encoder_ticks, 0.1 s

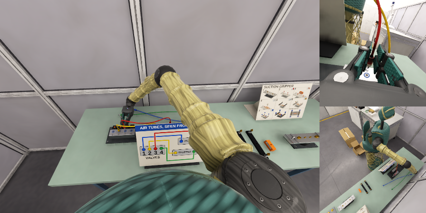R joints 89 15 31 61 14 -105 37, 689 -77 131, -83 56 -5, 56 83 0, 15. Torso joints 846. Base. Head -30 46. Camera 120 -41 835, 60 -35 -72, -50 -87 0
3060,2221,2406,2743,2213,853,2468,15,846,0,0,2048,1706,2571

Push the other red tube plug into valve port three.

3051,2216,2407,2732,2214,851,2468,0,845,0,0,2048,1706,2571
